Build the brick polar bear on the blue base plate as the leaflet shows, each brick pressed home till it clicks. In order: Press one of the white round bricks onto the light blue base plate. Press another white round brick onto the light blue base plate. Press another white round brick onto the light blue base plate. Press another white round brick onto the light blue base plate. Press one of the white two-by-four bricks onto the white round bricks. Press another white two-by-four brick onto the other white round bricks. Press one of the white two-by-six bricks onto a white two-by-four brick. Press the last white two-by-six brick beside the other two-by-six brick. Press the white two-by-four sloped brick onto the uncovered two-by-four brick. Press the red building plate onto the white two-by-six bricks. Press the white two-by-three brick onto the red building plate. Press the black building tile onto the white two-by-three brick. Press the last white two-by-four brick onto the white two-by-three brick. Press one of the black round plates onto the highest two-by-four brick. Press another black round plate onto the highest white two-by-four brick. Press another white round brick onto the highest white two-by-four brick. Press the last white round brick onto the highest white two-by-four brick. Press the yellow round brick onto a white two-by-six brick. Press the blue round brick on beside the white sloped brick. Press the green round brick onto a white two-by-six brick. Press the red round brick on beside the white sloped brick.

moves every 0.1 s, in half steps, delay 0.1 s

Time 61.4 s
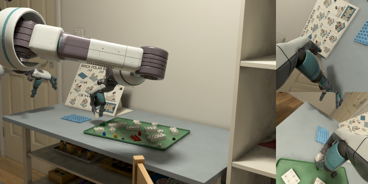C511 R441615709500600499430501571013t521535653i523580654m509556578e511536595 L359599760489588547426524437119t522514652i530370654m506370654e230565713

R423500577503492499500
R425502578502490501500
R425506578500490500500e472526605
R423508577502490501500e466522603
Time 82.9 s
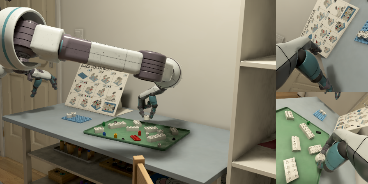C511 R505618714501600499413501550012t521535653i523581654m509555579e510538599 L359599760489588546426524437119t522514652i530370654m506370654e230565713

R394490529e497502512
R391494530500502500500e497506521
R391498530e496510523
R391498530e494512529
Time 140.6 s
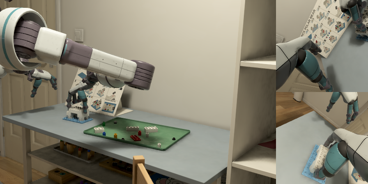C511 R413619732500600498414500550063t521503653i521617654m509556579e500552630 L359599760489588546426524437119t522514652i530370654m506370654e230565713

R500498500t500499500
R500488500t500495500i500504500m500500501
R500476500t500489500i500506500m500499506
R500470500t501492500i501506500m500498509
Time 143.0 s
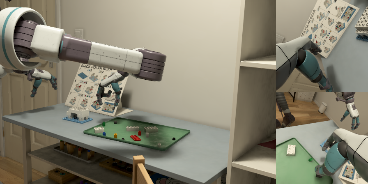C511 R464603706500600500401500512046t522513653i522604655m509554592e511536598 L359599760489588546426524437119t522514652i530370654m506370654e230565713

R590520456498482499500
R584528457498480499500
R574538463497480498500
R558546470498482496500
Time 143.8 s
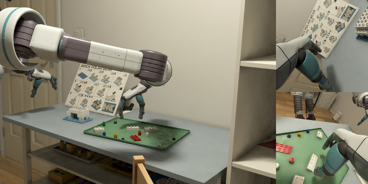C511 R490618693500600500401500487050t522510653i522606655m509554593e510539595 L359599760489588547426524437119t522514652i530370654m506370654e230565713

R501516498
hold
R500500500500500500500
hold
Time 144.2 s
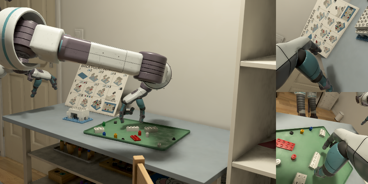C511 R491620693501600499401500485050t522510653i522606655m509554593e510539595 L359599760489588547426524437119t522514652i530370654m506370654e230565713

hold
R501504491
R501508482
R502516485
R502526492
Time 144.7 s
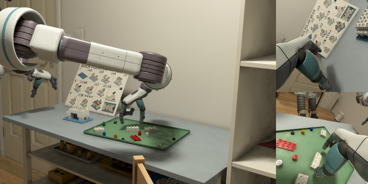C511 R491622690501600499401501486050t522510653i522606655m509554593e510539593 L359599760489588547426524437119t522514652i530370654m506370654e230565713

R501530498
R500526500
R500518500
R500514500
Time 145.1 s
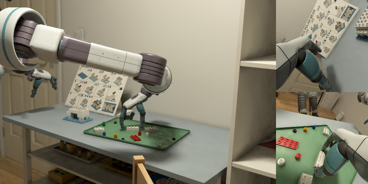C511 R491628690500600499401500485050t522510653i522606655m509554593e510541594 L359599760489588546426524437119t522514652i530370654m506370654e230565713

hold
hold
hold
Rt500506500i500496500
Rt500507500i500495500
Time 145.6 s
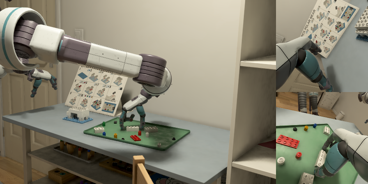C511 R491629690501600499401500485049t522511653i522605655m509554593e510542594 L359599760489588547426524437119t522514652i530370654m506370654e230565713

hold
Rt499505500i499495500
Ri499495500
Rt500503500i500495500
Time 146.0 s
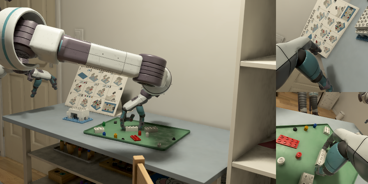C511 R491629690501600499401500485039t521518653i521599655m509554593e510542594 L359599760489588547426524437119t522514652i530370654m506370654e230565713

hold
Rt501511499i502489499m500500497
Rt501519497i502482497m500499496
Rt501521497i502480497
Rt502523496i503478497m500500496
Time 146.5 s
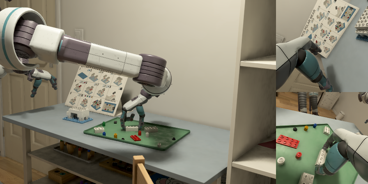C511 R491629690501600499401500485036t521519653i521597654m509554589e510542594 L359599760489588547426524437119t522514652i530370654m506370654e230565713

R500498500m500500496
R499486502500498500500m500500496
R496464502500494500500m500500496
R482444510500488500500e504482509
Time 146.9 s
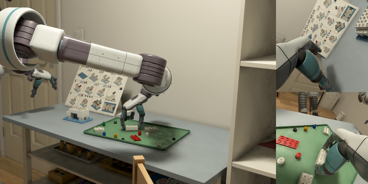C511 R491625690501600500401500483036t522520653i522598655m509554584e510541594 L359599760489588547426524437119t522514652i530370654m506370654e230565713

R461432523500480500500t501521497m500500496e502484527
R439436536498474499500e497496547
R423448547497472501500m500501497e492506568
R411464554497474501500e487512576
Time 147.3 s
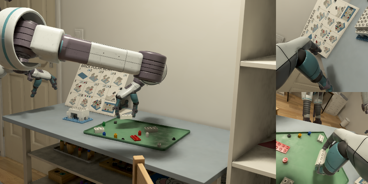C511 R478612697501600500406500466036t521520653i522597655m509554580e510539603 L359599760489588547426524437119t522514652i530370654m506370654e230565713

R408474557500476500500e483516583
R405482557500478500500m500501499e479518585
R405488557499480502500e474520587
R405492557499482502500e468520588
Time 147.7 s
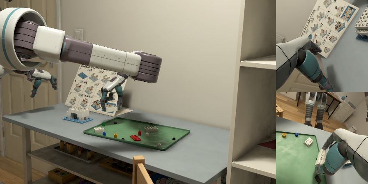C511 R458607710500600499413500450037t521520653i522597655m509556579e505543622 L359599760489588547426524437119t522514652i530370654m506370654e230565713

R405496557500482500500e464518588
R403502556500482500500e460518590
R403500556502482501500e455516590
R403500556502482501500e448514590
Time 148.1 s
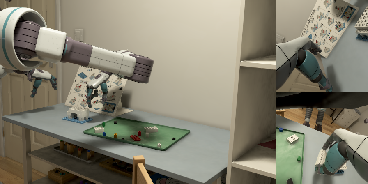C511 R437607722500600499421500439037t521520653i522597655m509556579e496547642 L359599760489588546426524437119t522514652i530370654m506370654e230565713

R405502557500480500500e443510592
R405506557500478500500e435512592
R403508556502476501500t503522496e429512591
R410508553503474499500e428504585
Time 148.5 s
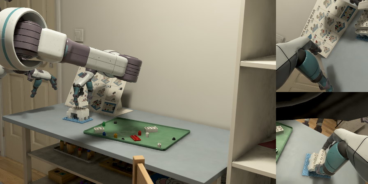C511 R416608735500600499432499426037t521520653i522597655m509556579e482549662 L359599760489588547426524437119t522514652i530370654m506370654e230565713

R420514548501472498500
R440520534501474498500
R464524521502480501500
R485528510502488501500
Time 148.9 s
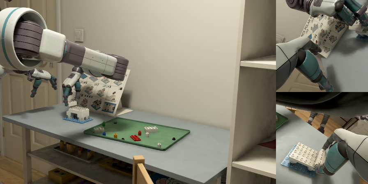C511 R402612743500600499447499415037t522520653i522598655m509556579e468551675 L359599760489588546426524437119t522514652i530370654m506370654e230565713

R496530502
R500522500
R500510500
hold
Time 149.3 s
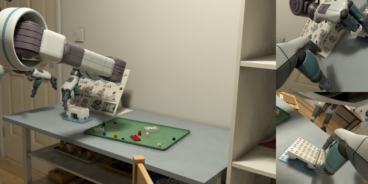C511 R402617743500600499449500414037t522520653i522598655m509556579e466553676 L359599760489588547426524437119t522514652i530370654m506370654e230565713

R500500500501498498500
hold
R500500500500500500500
hold
R503502499500498500500
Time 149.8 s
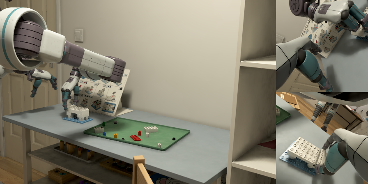C511 R402617743501600500449500414037t522520653i522598655m509556579e466553676 L359599760489588547426524437119t522514652i530370654m506370654e230565713

R504504500
R504502500
R503502499
hold
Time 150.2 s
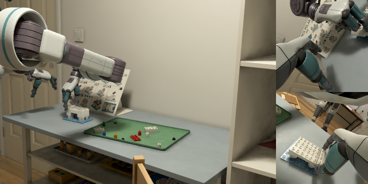C511 R402618743501600500450500413037t522520653i522598655m509556579e466553676 L359599760489588547426524437119t522514652i530370654m506370654e230565713

R500504500
R500506500
hold
hold
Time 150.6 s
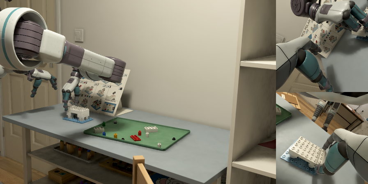C511 R402618743501600500450500413037t522520653i522597655m509556579e466554676 L359599760489588547426524437119t522514652i530370654m506370654e230565713

R500500500
R500496500
hold
R498496499t501521497
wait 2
